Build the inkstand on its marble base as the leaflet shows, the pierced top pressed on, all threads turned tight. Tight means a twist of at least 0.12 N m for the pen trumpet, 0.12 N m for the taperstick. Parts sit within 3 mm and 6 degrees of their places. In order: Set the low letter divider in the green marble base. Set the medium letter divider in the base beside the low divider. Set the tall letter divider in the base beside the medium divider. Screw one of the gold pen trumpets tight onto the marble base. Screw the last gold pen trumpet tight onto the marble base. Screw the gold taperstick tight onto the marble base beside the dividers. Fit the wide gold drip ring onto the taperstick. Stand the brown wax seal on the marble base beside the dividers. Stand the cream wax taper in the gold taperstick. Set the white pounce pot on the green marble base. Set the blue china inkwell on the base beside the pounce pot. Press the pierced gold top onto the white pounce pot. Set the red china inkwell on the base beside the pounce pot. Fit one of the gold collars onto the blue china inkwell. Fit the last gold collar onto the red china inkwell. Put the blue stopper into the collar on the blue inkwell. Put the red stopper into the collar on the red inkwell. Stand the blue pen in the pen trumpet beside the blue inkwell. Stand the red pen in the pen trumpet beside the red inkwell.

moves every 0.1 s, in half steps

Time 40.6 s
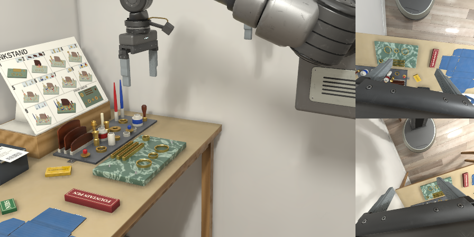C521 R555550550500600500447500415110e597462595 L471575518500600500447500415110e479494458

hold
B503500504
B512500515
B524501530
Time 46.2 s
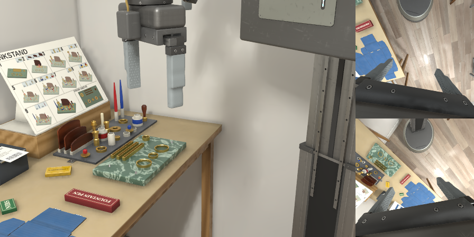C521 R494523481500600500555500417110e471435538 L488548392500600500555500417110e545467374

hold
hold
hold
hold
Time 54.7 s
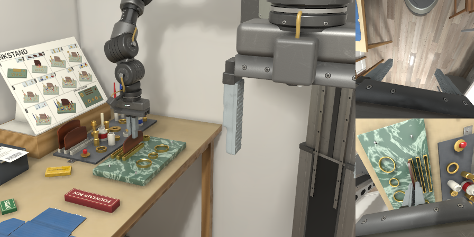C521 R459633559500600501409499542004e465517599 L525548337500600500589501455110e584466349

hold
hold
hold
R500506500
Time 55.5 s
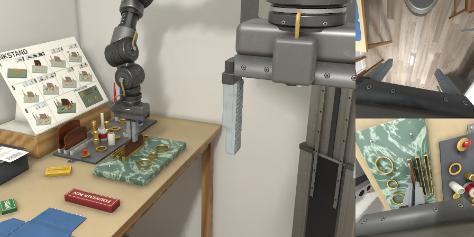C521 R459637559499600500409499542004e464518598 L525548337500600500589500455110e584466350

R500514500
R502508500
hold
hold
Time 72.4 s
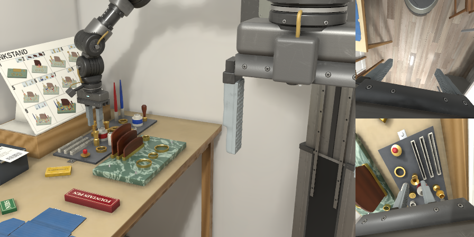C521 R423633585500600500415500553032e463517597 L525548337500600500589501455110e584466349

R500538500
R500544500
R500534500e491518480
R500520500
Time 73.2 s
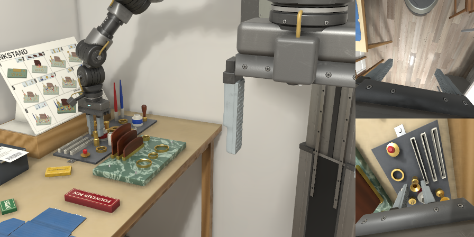C521 R423641585500600500415500553032e461522593 L525548337500600500589501455110e584466349

hold
hold
R498498500
R498488498
R498474489
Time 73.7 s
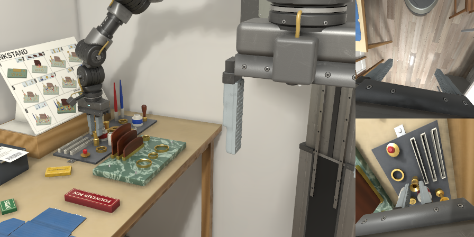C521 R423641585500600500415500553023e461521593 L525548337500600500589500455110e584466349

R494466462500494500490
R494466428498486500500
R503474399500478500500
R518482387500472500500
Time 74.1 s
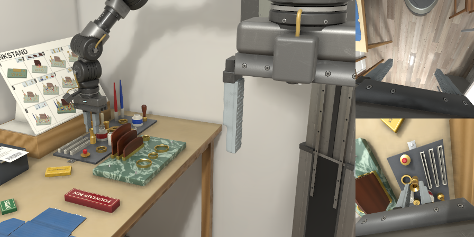C521 R422635576500600500412500548023e459518591 L525548337500600500589500455110e584466349

R538488385500468500500
R551488391500466500500
R563488395500466498500e480490466
R566488398500466498500
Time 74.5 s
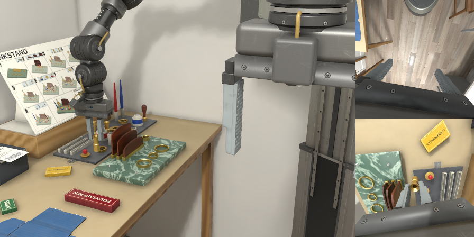C521 R431632552500600500403499525023e456517585 L525548337500600500589500455110e584466350

R568490400500466498500
R570490401498466500500
R577488406498466500500
R585490417500468500500
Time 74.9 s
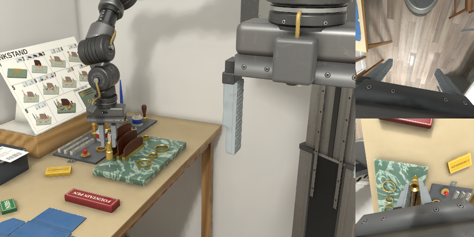C521 R445630533500600500400500502023e452517576 L525548336500600500589500455110e584466350

R594494435500472500500
R595500454500478498500e488514453
R572514474500488498500
R541524489500494500500
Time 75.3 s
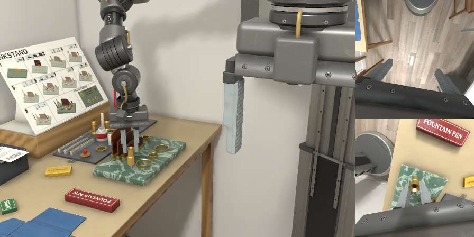C521 R462630522500600500401500487023e449520567 L525548336500600500589501455110e584466350

R517522497
hold
hold
hold
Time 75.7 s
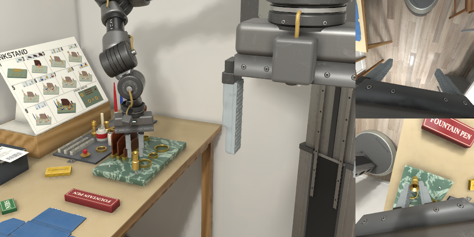C521 R465633522500600500401500486023e449522566 L525548337500600500589500455110e584466349

hold
hold
R500506502
R501514504
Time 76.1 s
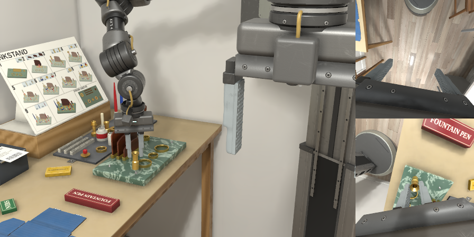C521 R464633522500600500401500486023e449523566 L525548336500600500589501455110e584466349

R502518502
R500516500
R498510500
R498506498
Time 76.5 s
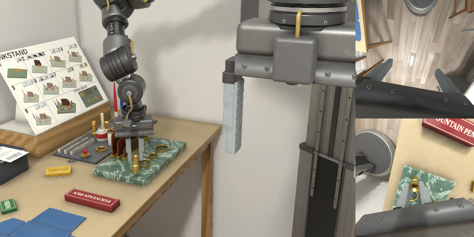C521 R464636522500600500401500486023e450525566 L525548337500600500589501455110e584466349

hold
hold
hold
hold
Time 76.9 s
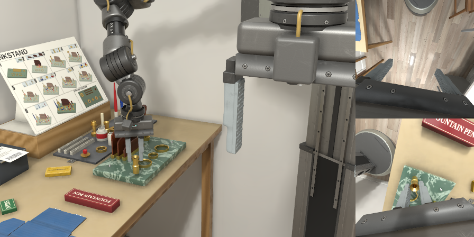C521 R464636522500600500401500486023e450525566 L525548337500600500589501455110e584466349

hold
hold
hold
hold
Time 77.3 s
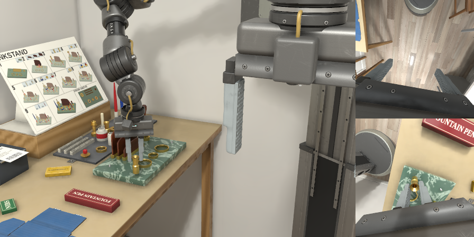C521 R464636522500600500401500486023e450525566 L525548337500600500589501455110e584466349

R500502498498546500500
R500502498498592500500
R500502498500618500500
R500502498500622500500e505512507
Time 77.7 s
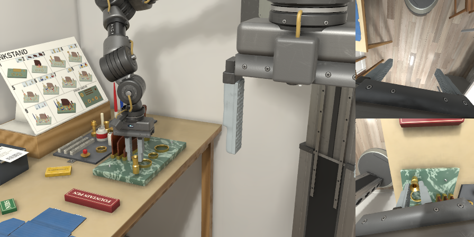C521 R464636522500600500405500533023e451526568 L525548337500600500589501455110e584466349

R498502498500624500500
R498502498500624500500
R498502498500626500500
R498502500500624500500e507510509
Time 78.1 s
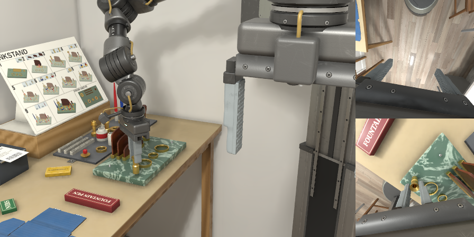C521 R465636522500600500460500592023e452529569 L525548336500600500589501455110e584466350

R498502500500624500500
R498502500500624502500
R498502500500624502500
R498502502500624500500e507510509
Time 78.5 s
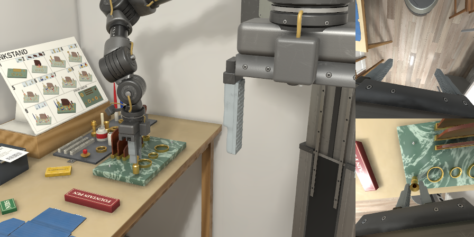C521 R465636522500600500540500592023e454531571 L525548336500600500589501455110e584466349

R498502502500624500500
R498502502500624500500
R498502502500624500500
R498500502500624500500e507510507
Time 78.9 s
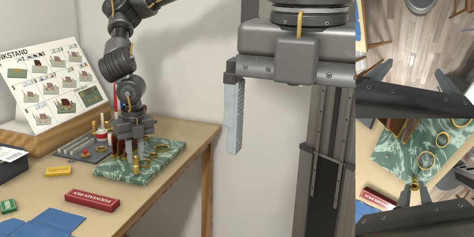C521 R464636522500600500594500533023e455533573 L525548336500600500589501455110e584466349

R500500502500624500500
R500500502500624500500
R500500502500624500500e505508505
R500500502500622500500
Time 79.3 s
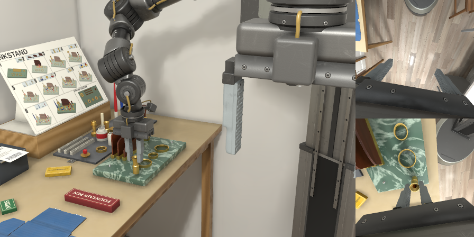C521 R464636522500600500592500461023e456535574 L525548336500600500589501455110e584466349

R502500502500622500500
R502500502500616500500
R502500502500576500500
R502500500500534500500
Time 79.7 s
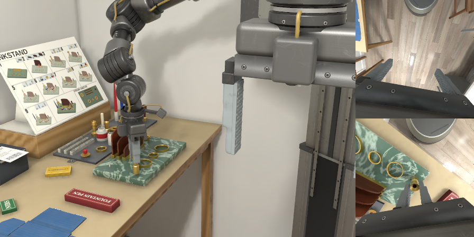C521 R464637522500600500534500406023e457537576 L525548336500600500589500455110e584466350

hold
hold
R502500500500500498510
hold
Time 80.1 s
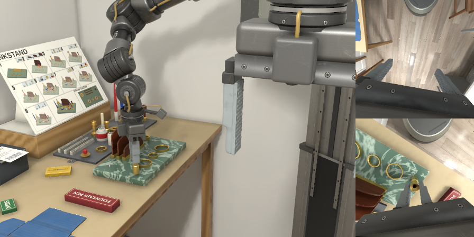C521 R464637522500600500531500405027e457537576 L525548336500600500589500455110e584466350

hold
hold
R500500500500492502500
R500500500500456502500
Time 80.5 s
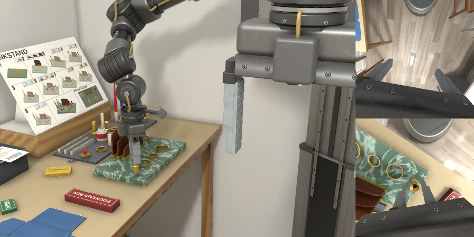C521 R464637522500600500532500405033e458537576 L525548337500600500589501455110e584466350

R500500500500414500500e493488493
R500500500500388500500
R500500500500382500500
R500500500500380500500
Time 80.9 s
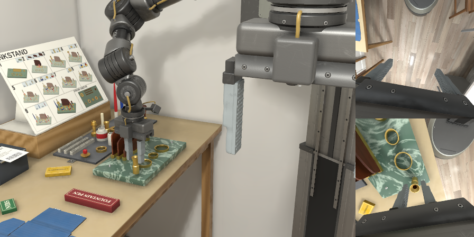C521 R464637522500600500589500453033e456536575 L525548336500600500589501455110e584466349

R498498500500380500500e492488490
R500500500500382500500
R500500500500380500500
R502500500500380500500
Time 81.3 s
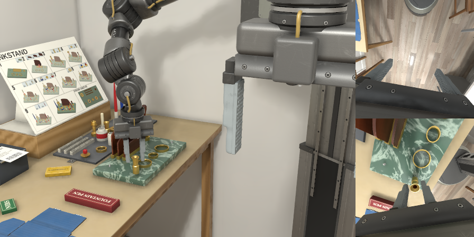C521 R464637522500600500595500531033e455534573 L525548337500600500589501455110e584466349

R502500500500380500500e492488490
R500500500500380500500
R500500500500380500500
R500498500500382500500
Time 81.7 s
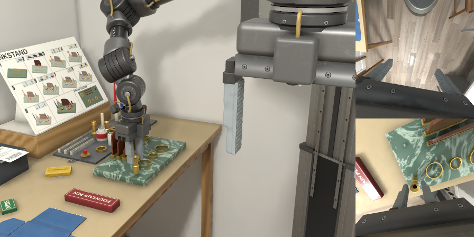C521 R464637522500600500543500590033e454532572 L525548336500600500589501455110e584466349

R500500500500380500500e492486490
R500500500500380500500
R500500500500380500500
R500500500500382500500
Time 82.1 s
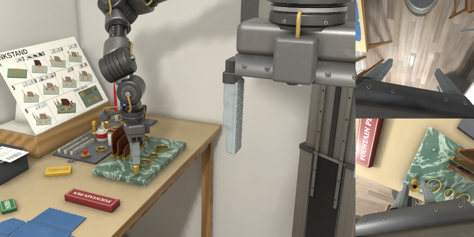C521 R464637522500600500465500594033e452529570 L525548336500600500589501455110e584466349

R500500500500382500500e492486490
R500500500500382500500
R500498500500380500500
R500498500500382500500e493486491
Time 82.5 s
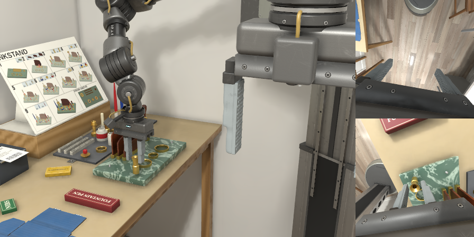C521 R464637522500600500408500540033e451527568 L525548336500600500589501455110e584466350

R500500500500380500500
R500500500500380500500
R500500500500382498500e498496500
R502500502500380498500
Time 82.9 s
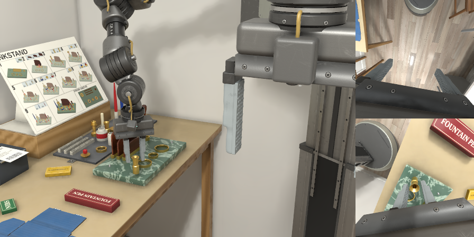C521 R464637522500600500408500462033e450525566 L525548336500600500589501455110e584466349

R500500502500388500500
R500500500500426500500
R500500498500468500500
hold
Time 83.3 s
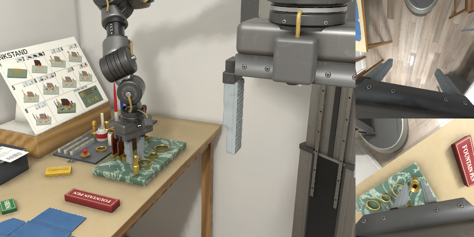C521 R464637522500600500433500426033e450525565 L525548337500600500589501455110e584466349

R500500500500500500484
hold
hold
hold
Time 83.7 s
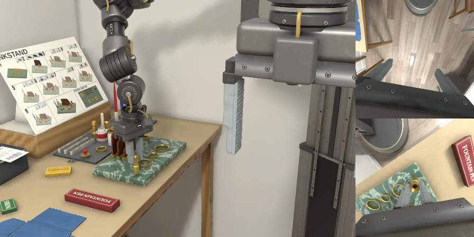C521 R464637522500600500432500426023e450525565 L525548337500600500589501455110e584466349

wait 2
R500498500500508500500
R500498500500546500490
R500498500500588500500
R500498500500614500500
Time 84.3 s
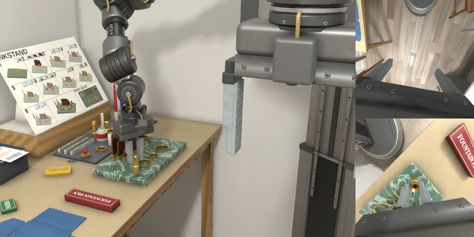C521 R464637522500600500415500448023e450526566 L525548337500600500589500455110e584466349

R500498500500620500500
R500498500500622500500e506508513
R500498500500622500500
R500498500500622500500
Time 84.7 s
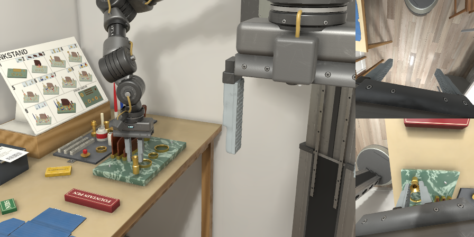C521 R464637522500600500404500527023e452528569 L525548337500600500589501455110e584466349

R500498500500622500500
R500498500500622500500e505508507
R500498500500622500500
R500498500500622500500
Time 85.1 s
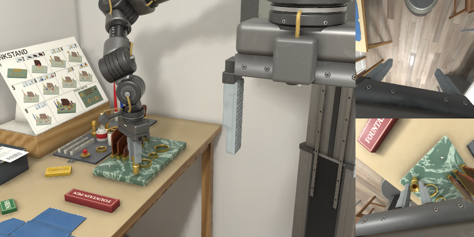C521 R464637522500600500454500589023e453530571 L525548337500600500589500455110e584466350

R500498500500620500500
R500498500502622500500
R500498500502622500500e505510505
R500498500500622500500
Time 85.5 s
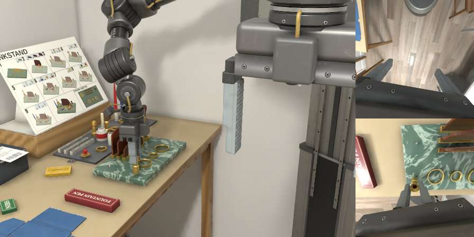C521 R464637522500600500523500597023e455533573 L525548337500600500589500455110e584466350

R500498500500622500500
R500498500500622500500e503504505
R500498500500622500500
R500498500500622500500
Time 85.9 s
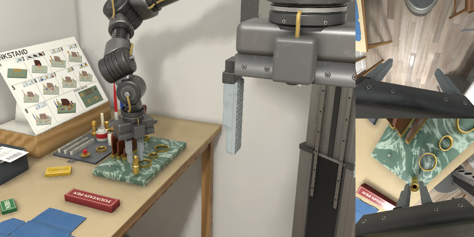C521 R464637522500600500591500541023e456534574 L525548337500600500589501455110e584466350

R500498500500624500500
R500498500500622500500
R500498500500622500500
R500498500500620500500e503504505
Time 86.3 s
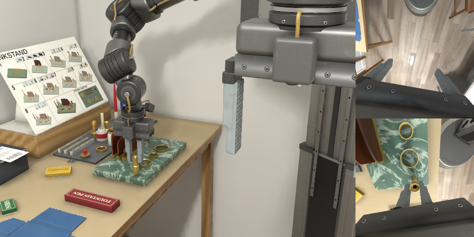C521 R464637522500600500592500461023e457537575 L525548337500600500589500455110e584466349

R500498500500622500500
R500498500500622500500
R500498500500614500500
R500498500500576500500
